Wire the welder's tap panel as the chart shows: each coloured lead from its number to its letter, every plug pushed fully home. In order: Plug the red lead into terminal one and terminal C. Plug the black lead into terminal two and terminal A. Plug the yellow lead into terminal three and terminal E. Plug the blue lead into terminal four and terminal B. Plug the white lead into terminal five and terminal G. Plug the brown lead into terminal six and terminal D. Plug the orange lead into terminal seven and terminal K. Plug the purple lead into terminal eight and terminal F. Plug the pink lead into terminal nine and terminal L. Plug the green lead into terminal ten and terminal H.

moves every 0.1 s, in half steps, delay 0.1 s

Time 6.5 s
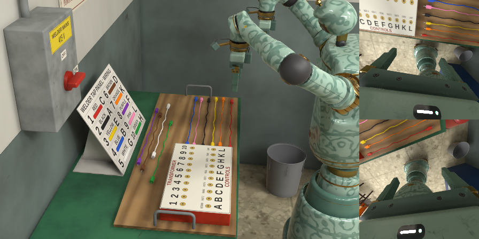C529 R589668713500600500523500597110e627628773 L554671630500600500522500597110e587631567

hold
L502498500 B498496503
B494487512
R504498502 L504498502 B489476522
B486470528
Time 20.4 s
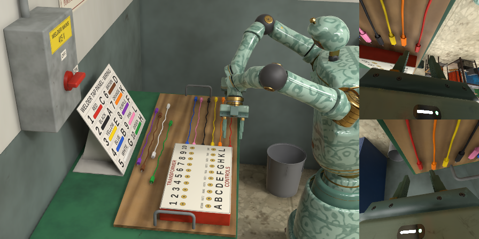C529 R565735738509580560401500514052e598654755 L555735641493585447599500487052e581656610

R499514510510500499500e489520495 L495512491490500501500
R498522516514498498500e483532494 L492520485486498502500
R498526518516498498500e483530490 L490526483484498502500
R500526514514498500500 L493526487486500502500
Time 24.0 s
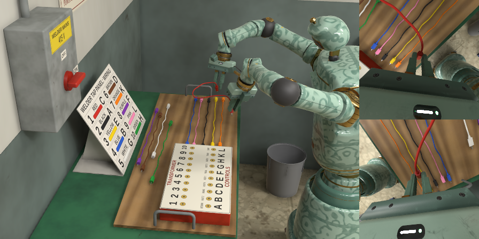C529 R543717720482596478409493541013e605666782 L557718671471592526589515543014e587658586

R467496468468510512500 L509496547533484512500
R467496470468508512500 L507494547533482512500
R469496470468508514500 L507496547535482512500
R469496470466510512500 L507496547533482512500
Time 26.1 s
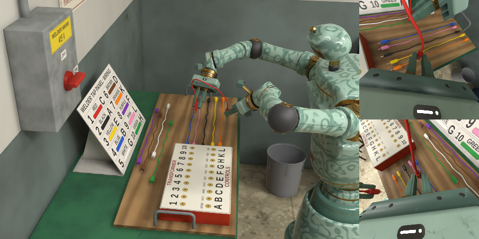C529 R518716666466569436412500548013e589684757 L550716654440563550565500576014e581668559

B513566534
B513567534
B513567534
B512565533
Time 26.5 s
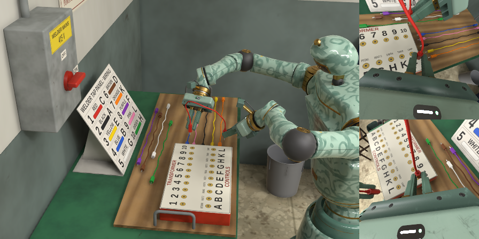C529 R512716621472569433408500538013e573684719 L545716613436563544557500582014e585668522

B511560531
B511555528
B510548525
B508541521
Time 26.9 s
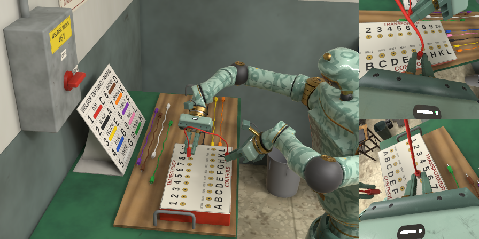C529 R510716580478569431405500530013e562684683 L544716575432562538549500587014e592668487

B506532516
B505521511
B503511506
hold
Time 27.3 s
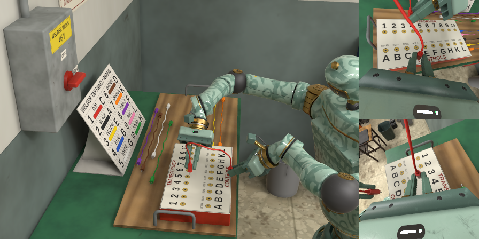C529 R510716561481569430403500526013e557684663 L544716557430562535545500589014e597668469

hold
hold
hold
hold
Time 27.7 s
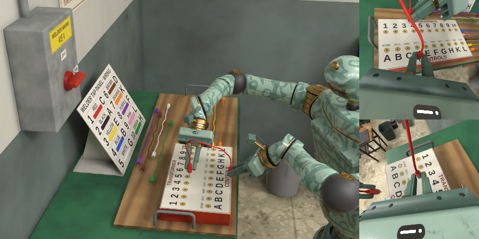C529 R510716561481569430403500526013e557684662 L544716557430563535545500589014e597668468

hold
R500498498 L500498500
R498500484 L490500497
R494504465 L475502493
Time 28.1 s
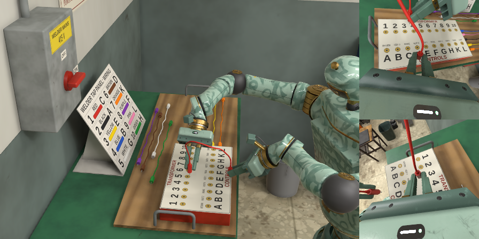C529 R510716560481569430403500526013e557684661 L544716557430563535545500589014e597668468

R485508438 L455506487
R481510419 L441508485500502498500
R481512419 L441512485
R486514432502502502500 L453512487
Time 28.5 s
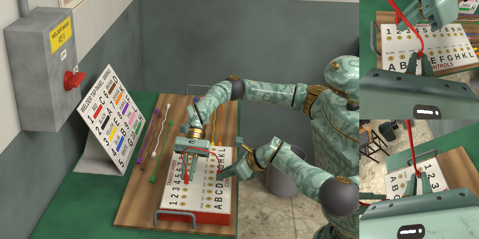C529 R507718546482569430403500525013e553685650 L533717555431563536546500589014e597671468

R491512455 L469512492500500500500
R495508475 L482508496
R497508490 L494508499
R500510498 L500510500
